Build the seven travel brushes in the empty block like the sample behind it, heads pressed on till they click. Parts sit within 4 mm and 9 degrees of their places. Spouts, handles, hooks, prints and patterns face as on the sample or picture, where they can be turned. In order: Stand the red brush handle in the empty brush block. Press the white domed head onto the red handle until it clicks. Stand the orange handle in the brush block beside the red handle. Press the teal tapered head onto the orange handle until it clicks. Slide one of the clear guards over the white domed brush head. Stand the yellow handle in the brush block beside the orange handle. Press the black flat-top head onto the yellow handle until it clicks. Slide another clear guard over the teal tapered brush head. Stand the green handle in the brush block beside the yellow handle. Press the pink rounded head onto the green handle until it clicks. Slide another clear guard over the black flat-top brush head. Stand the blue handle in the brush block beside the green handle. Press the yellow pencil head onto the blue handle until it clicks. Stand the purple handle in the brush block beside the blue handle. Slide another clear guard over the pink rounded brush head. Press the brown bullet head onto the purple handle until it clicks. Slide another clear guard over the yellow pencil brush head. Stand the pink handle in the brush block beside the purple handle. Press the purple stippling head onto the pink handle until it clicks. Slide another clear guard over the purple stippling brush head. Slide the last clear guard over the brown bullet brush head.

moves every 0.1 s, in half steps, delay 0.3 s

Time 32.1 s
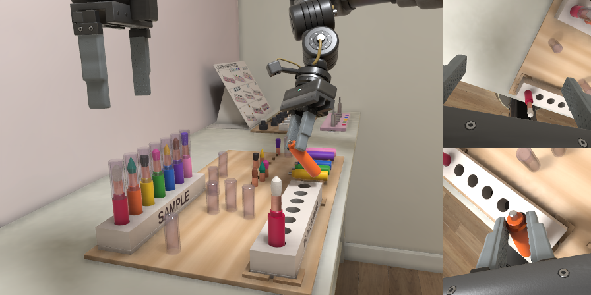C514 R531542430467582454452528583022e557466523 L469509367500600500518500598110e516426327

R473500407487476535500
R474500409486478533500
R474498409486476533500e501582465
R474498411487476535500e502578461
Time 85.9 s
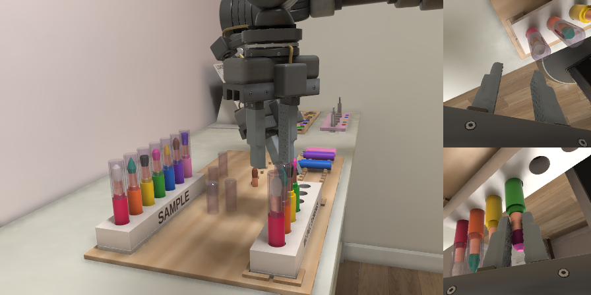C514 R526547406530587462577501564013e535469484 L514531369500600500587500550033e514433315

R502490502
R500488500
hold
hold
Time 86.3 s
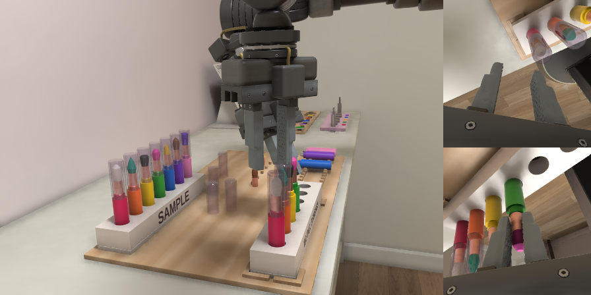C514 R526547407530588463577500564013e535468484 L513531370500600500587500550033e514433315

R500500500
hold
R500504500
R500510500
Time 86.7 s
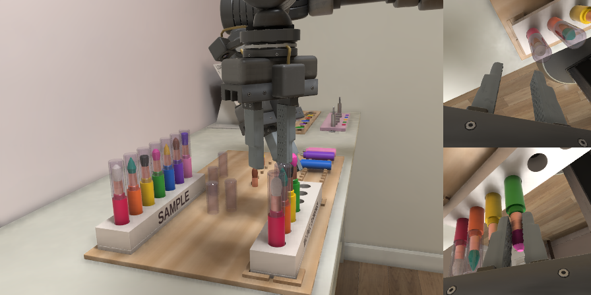C514 R526546406530588463577500564013e535467484 L513531370500600500587500550033e514433315

R500512500500498500514
hold
hold
hold
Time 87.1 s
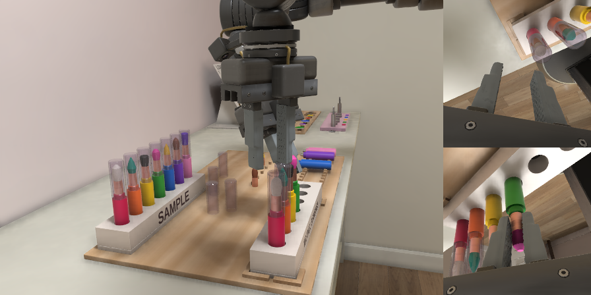C514 R526547406530588463577500564013e535468484 L513531370500600500587500550033e514433315

R502496500
R502488500
R500470502
R500448502
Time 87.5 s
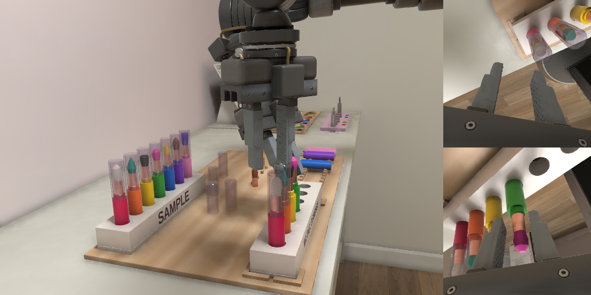C514 R526547406531588464577500564027e535468483 L513531370500600500587500550033e514433315

R501438504 L500496502500502500500
R504444509500498500500 L499488506502506500500
R510470531500492500505 L492488522504516501500
R516498560500486502500 L484498542506526501500
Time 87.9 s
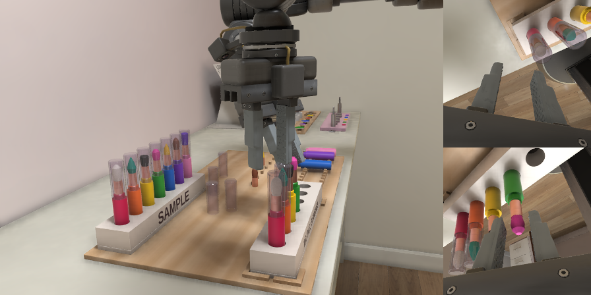C514 R526541407530588463577500564027e535465484 L513531370500600500587500550033e514433315

R524520589502482502500 L476512564506534501503
R526528611502482502500e529492572 L471520579508538500500
R530530620500480500500 L468524586508540500500
R533530622500480500500 L469526588508540500500
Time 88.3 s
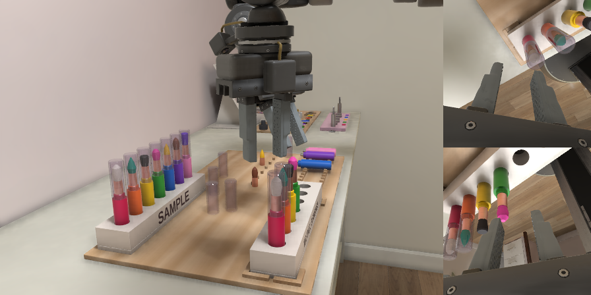C514 R529536414532588466573501569032e537460489 L511530374500600503592499539033e514433317

R534530620502480502500 L468526586508540500500e494522571
R532530618502480502500 L468526586510540500500e498520572
R530530618502480502500 L468524584510540500500
R532530620502480502500 L468526586509540502500
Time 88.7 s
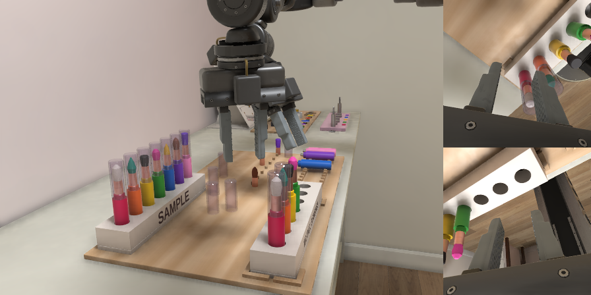C514 R534542437535589470563501577032e543460504 L505534391502600508599497513036e512437329

R532530620502482502500 L468526586509540502500
R532530620502482502500 L468526586509540502500
R532530618502480502500e543494551 L468526584510540500500
R531528614502480502500e541492543 L469524580510540500500
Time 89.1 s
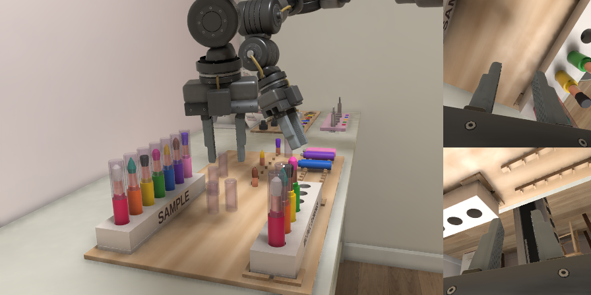C514 R540548460537590476552501585032e552460516 L499539408505599513599497486036e512442343

R526528601502482502500 L476526564508536500500
R520530578502484502500 L484526544506528501500
R514528550502488502500 L491526524504518501500
R507524523502492500500 L494524509
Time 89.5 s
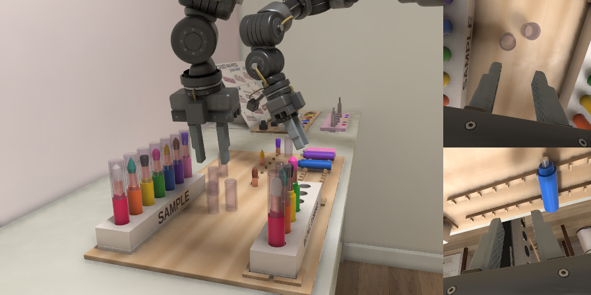C514 R547553483539590482541500591032e561459526 L493544424509598517591498459036e514448359

R501518506 L498524500
R500510498 L500522498
R500506498 L500518498
L502510500
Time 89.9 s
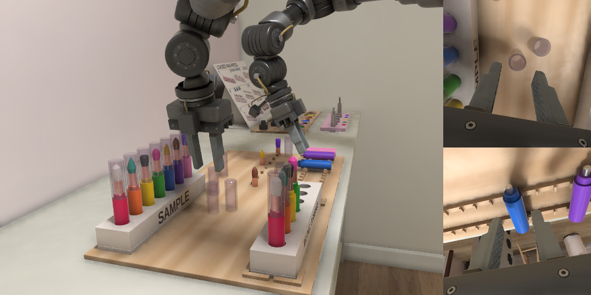C514 R549559492540590485535500594032e564461530 L491549428511598518586500450036e516454367

L502504500
hold
hold
L500500500
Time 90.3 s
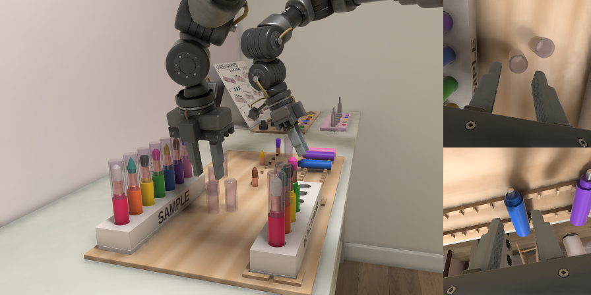C514 R549560491540590486534500594032e564462529 L491552428511598518587500450036e516456367

hold
R502506500 L502506502
R502514500 L503514504
R502530500 L505532505
R500542500 L504542509
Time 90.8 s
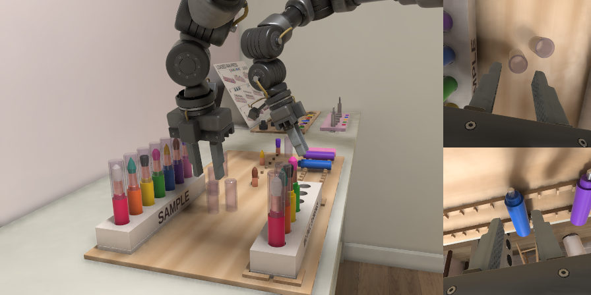C514 R549560491540590486534500594032e564462529 L491553428511598518587500450036e516456367

R500540500 L504540507e504544509
R500526500 L503526505
R500510500 L502512502
R502504498500500502500 L502504500
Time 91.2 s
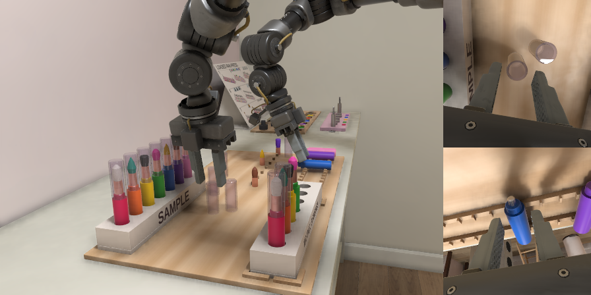C514 R549565491540590486534499594032e563466528 L492558429511598518587500450036e517461369

R500500500
R500500500500500500482 L502500500500500500485
L500500500
hold
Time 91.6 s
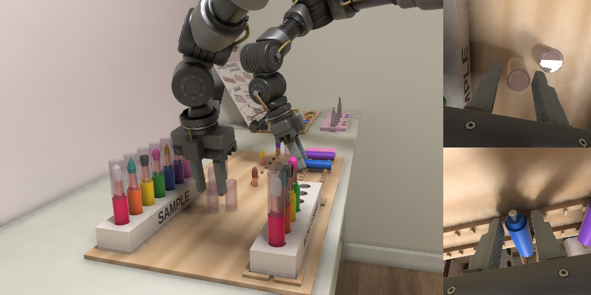C514 R549568491540591486534500594032e562468528 L492561430511598518587500450036e517465370

hold
L500500500500500500497
hold
R500496500 L500498500
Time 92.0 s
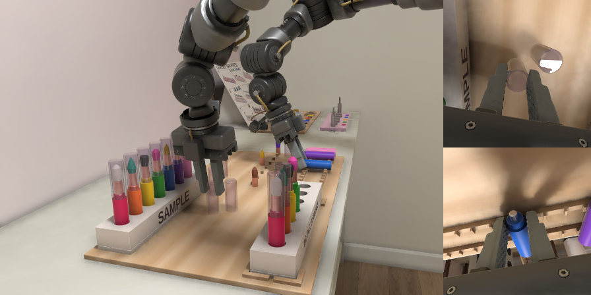C514 R549568491540590486534500594022e562468528 L492561430511598518587500450023e517465370

R500488500500500500490 L500492500
R500474498498500502500 L502482498500502500500
R499458494497496507500 L503458493500504500500
R497446486495490513500 L507434482500508500500
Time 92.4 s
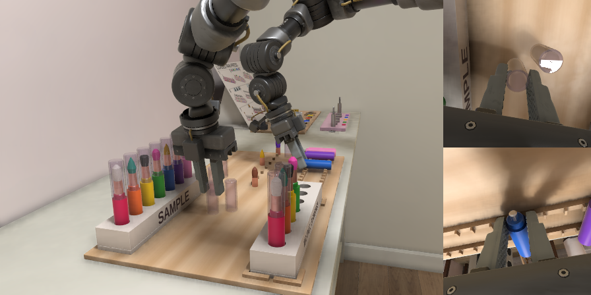C514 R549568491540591486534500594022e562468528 L492561430511598518587500450023e517465370

R492452471492484522500 L513412463500516502500
R491464455489480529500e522470520 L522404438500524500500
R487474445488478533500 L527404421500528500500
R484476440486478533500 L531408412500528498500
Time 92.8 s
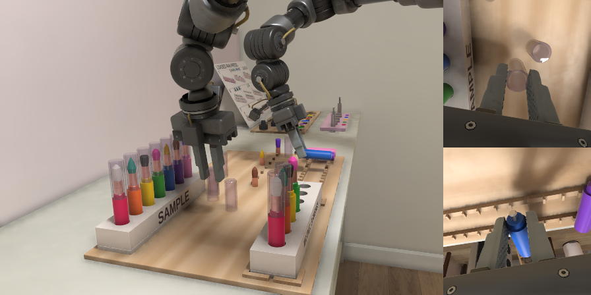C514 R548560490535593485530504595022e565463530 L493552428511598518585500447023e516459367

R484478440486478533500 L534416407500528498500
R484476440487476535500 L536420405500530498500e505424405
R486476440487476535500 L537438399500532498500e512430408
R486476440487476535500 L536456397500532498500
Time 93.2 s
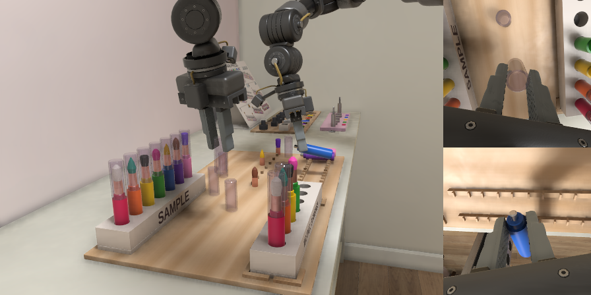C514 R546555479517597481514516598022e569459533 L498534413513598516574501433023e513443352

R486476440488478533500 L531476410500530498500
R484476440488478533500 L524490434500526498500
R484476438486476533500 L513500463500518498500
R484476440486476533500 L505502485
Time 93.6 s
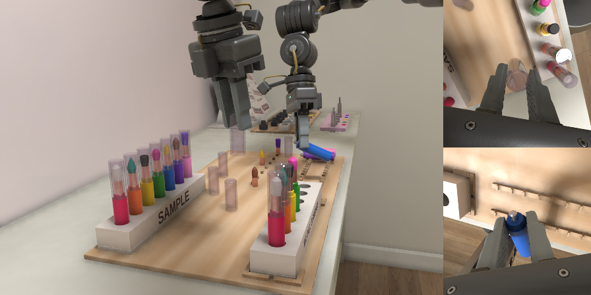C514 R543550468497597475493525597022e571459535 L505523394516598513559501419023e515429333

R484476442486476533500e500512502
R484478442487478535500 L500500500498500500500
R485482438487478535500
R485484438487478535500
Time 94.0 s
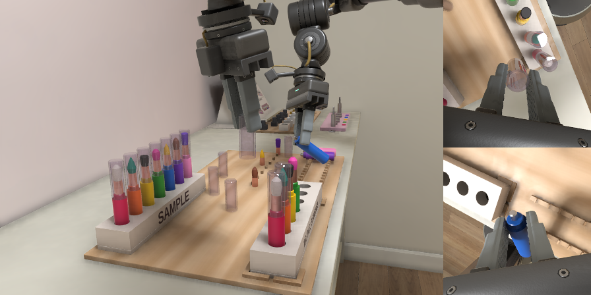C514 R540546456481592465472529592022e572461535 L507522388518598511550500413023e516427326

R486490440486476533500
R484496440487476535500
R486500440487476535500
R486498440487478535500
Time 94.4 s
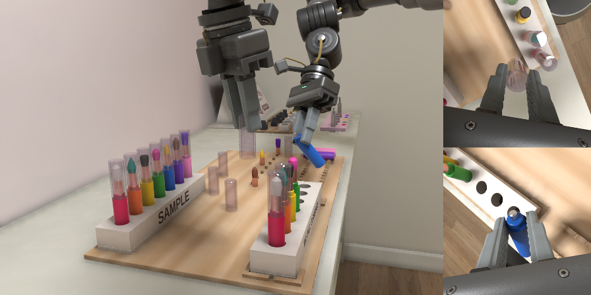C514 R537542444467582454452528583022e572466535 L507522388518598510550500413023e516427327

R486498440487478535500e513566495
R486498440486476533500
R486500440486476533500
R486498440487476535500 L502500500
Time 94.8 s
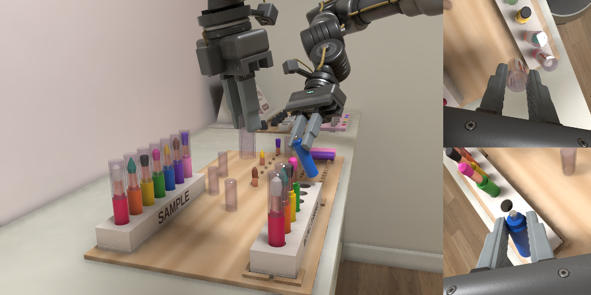C514 R534542433458569441434521572022e573478535 L507522388518598510550500413023e516427327

R487500445489478535500
R489498453488478533500
R494500469491482524500
R496498482493490516500
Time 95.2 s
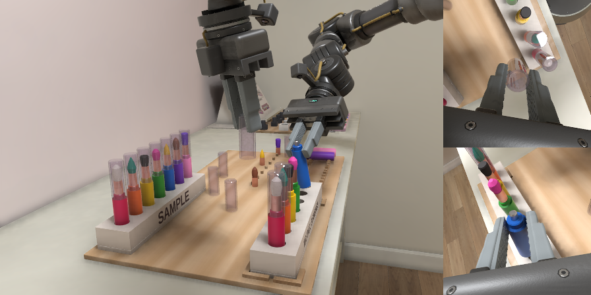C514 R531542421454554429420510559022e575491533 L507522388518598510550500413023e516427327

R499500494495496507500
R500500498
hold
hold
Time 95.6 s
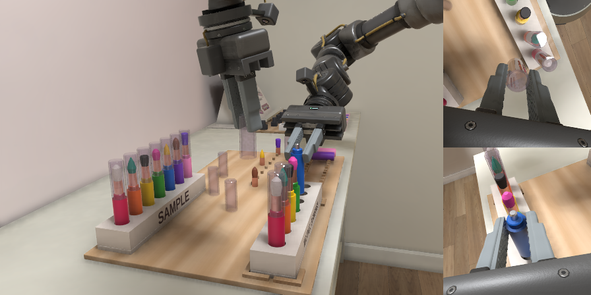C514 R530541415454543422414500551022e577499530 L507522388518598510550500413023e516427327

R500502498 L505490503
R500506498 L514480507
R502516498 L537480521
R502524500502500502500 L555490532
R502534500 L567504538
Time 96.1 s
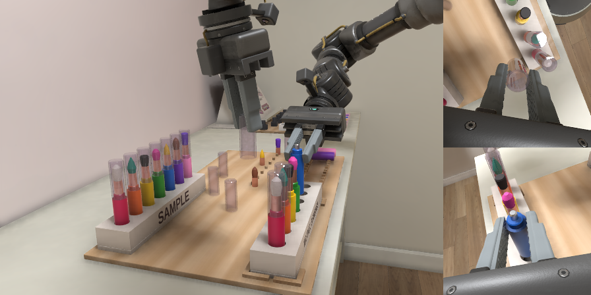C514 R529542415454542422414500551022e577500530 L508522388518598510550500413023e516427327

R500540500500500500500 L565514538
R502540500 L551524529
R500534500 L530526516
R500522500 L513520505
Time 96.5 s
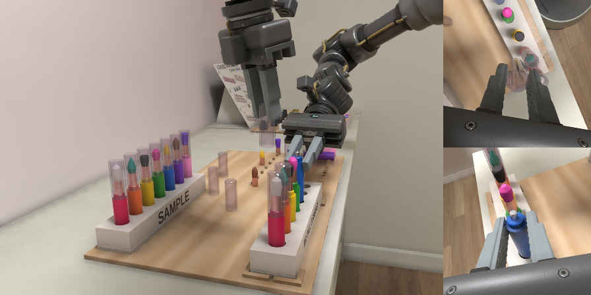C514 R529546415454542422414499551022e578503529 L516520393518598510550500413023e516425329

R500512500500500500520
hold
hold
R500500500
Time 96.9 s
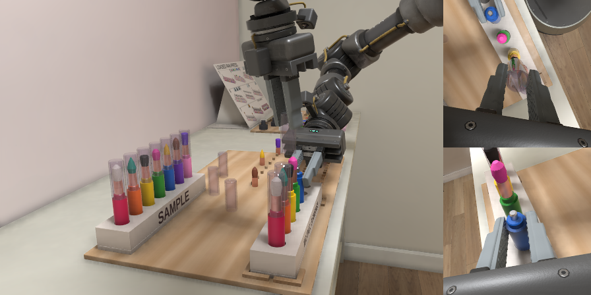C514 R530553415454542422414500551022e580507528 L524524397518598510550500413023e515428333

hold
R498492502501500496500
R500478508500502490500e487470509
R498452523498504478500e484442522
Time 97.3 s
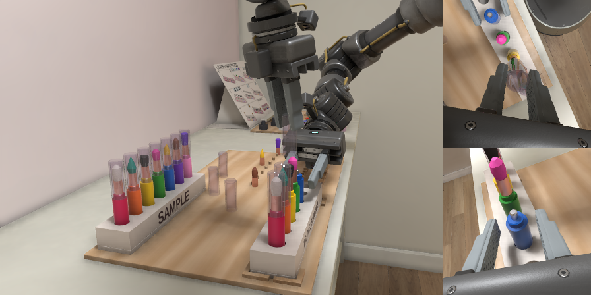C514 R530553415454542422414500551042e580507528 L524524397518598510550500413023e515428333

R497434535496508468486e486420531
R494434550496510462500e495412538
R495454556496510460500e502418532
R496480560498512460500
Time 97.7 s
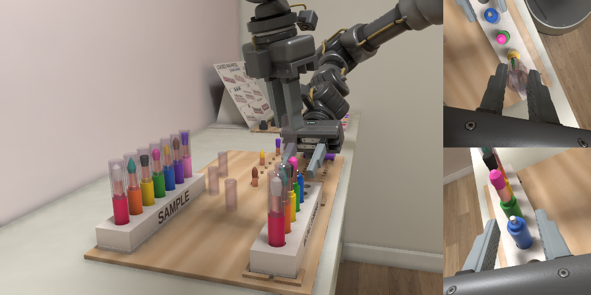C514 R529547418457546422415509552042e578502530 L524524397518598510550500413023e515428333

R496500560498512460500
R494510560498512460500
R494512560498512460500
R494512562500514459500
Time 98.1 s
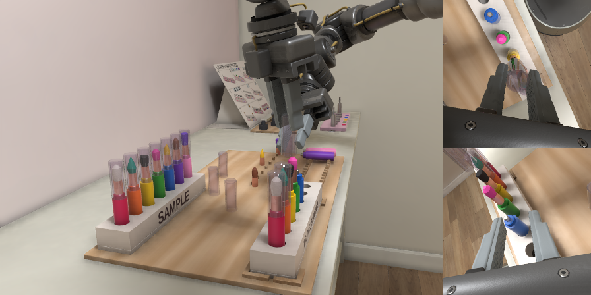C514 R529540428464554424425531558028e578487536 L524524397518598510550500413023e515428333

R496512560502516461500
R496512560502516461500
R496512560502516461500
R494512562505518462500
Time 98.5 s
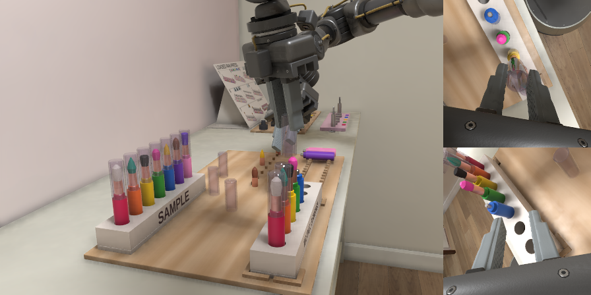C514 R527542440473562426441550563028e581480540 L524524397518598510550500413023e515428333

R494512560505518462500
R494512560507518462500
R496512560507518462500e489476498
R495512558507520464500
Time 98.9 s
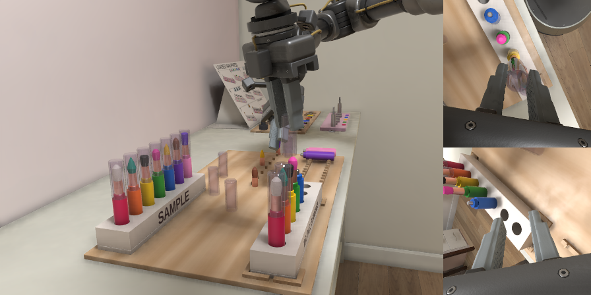C514 R526544452482569430463561570028e583476541 L524524397518598510550500413023e515428333

R494512560507520466500
R494510560509520465500
R496512560511520465500
R495512558511522465500
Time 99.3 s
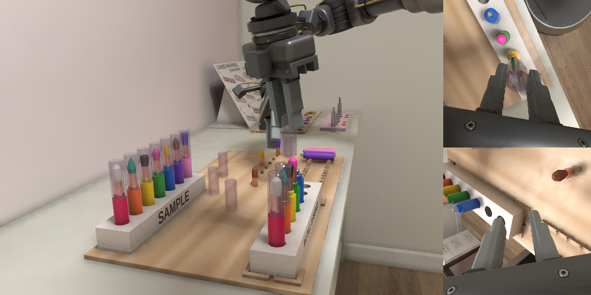C514 R525547464491575434489565575028e582472541 L524524397518598510550500413023e515429333

R496512560511522465500
R494510560512522467500
R494510560514522469500
R496512560516522468500
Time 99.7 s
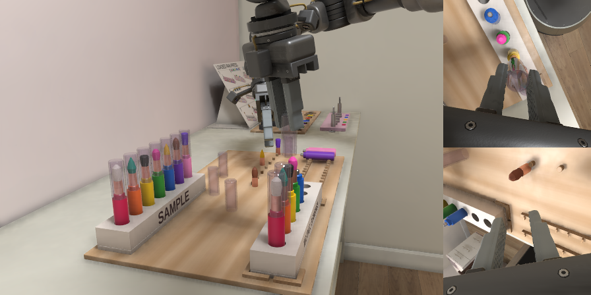C514 R524549476501580440515559579028e579470540 L524524397518598510550500413023e515428333

R496512560516524468500
R494512560516524468500
R496512560516524470500
R496512560519524472500
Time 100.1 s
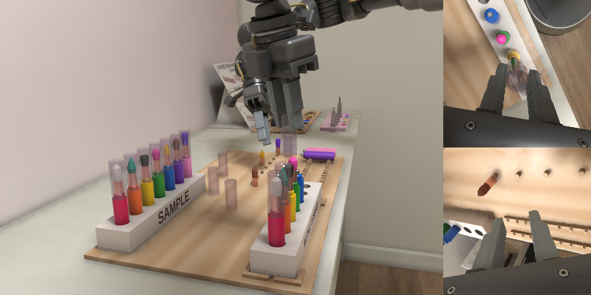C514 R523551488510584447539546580028e575468537 L524524397518598510550500413023e515428333

R496512562521524471500e456488464
R496512560521524471500e449482457
R495510556521524473500e450486453
R495512548520522476500e452498453
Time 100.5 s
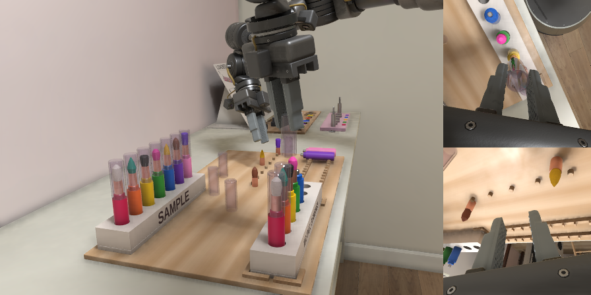C514 R523553499519587454559528576028e568467532 L524524397518598510550500413023e515428333

R497512537518520478500e458504453
R498512523513514485500e471506467
R498510511e486500482
R500510502
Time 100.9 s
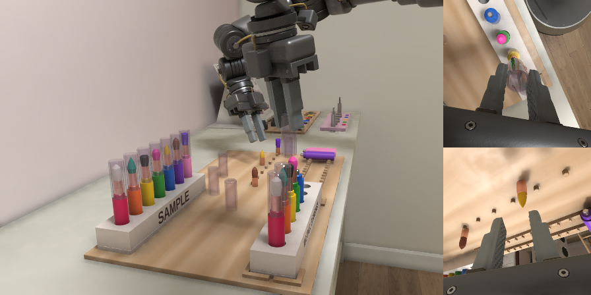C514 R522556510528588461574507567028e558465524 L524524397518598510550500413023e515428333

R502508500
R502506500
R500504500
hold
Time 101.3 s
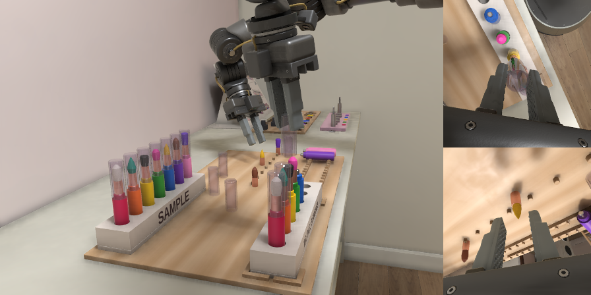C514 R521558512530588464577500564028e554465519 L524524397518598510550500413023e515428333

hold
hold
R504508497 L500502500
R505520493 L498508500
R510542488 L498522500e497508507
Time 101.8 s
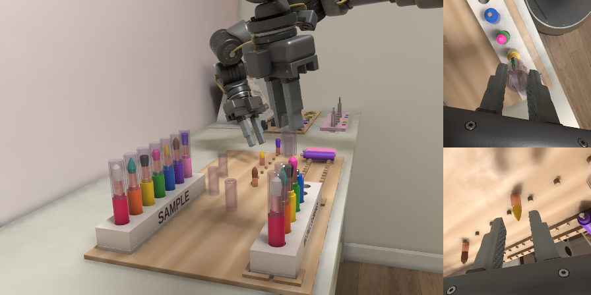C514 R521558512530588464577500564028e554466519 L524524397518598510550500413023e515428333

R511554485 L498536500
R512550487 L500550500
R506534491500500500472 L502556500
R503516495 L502554500
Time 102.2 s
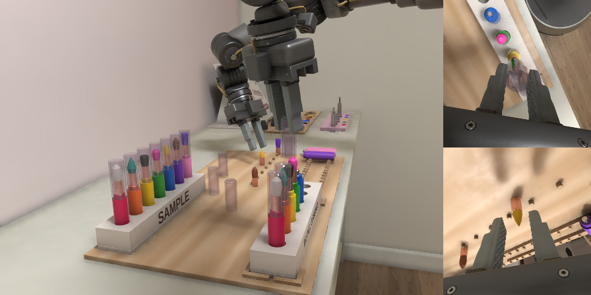C514 R522562511530588464577500564028e555468520 L523526397518598510550500413023e515429334

L500546500
L500534500
L500522500
L500514500
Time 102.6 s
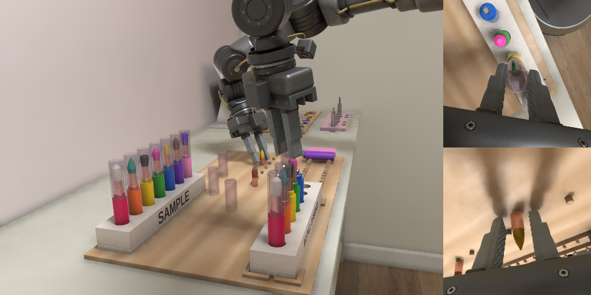C514 R524570509530588464577500564025e555473520 L523536397518598510550500413023e512436336

R500498500 L500512498500500500510
R500494500
R500484498
R498460492
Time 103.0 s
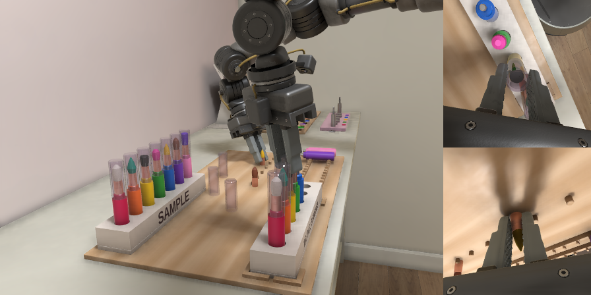C514 R524569509530588464577500564013e555473520 L523541397518598510550500413023e511440337

R500432482 L500498500
R504410460 L502486500
R505402436 L504474499
R507410415e515434515 L501454496
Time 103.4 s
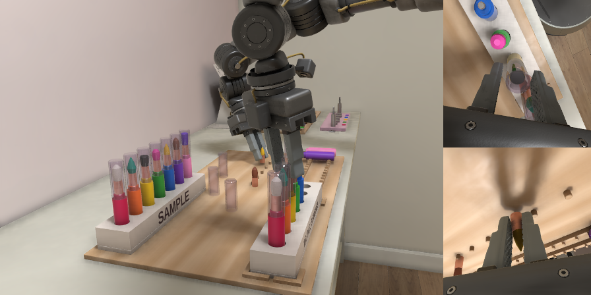C514 R524566508530588464577500564013e556471521 L523542397518598510550500413033e511441337

R507426401e507446505 L496442489
R508448386e496470493 L485450468
R509470380e490496490 L481472447
R508486376e480508480 L473488428e507484433
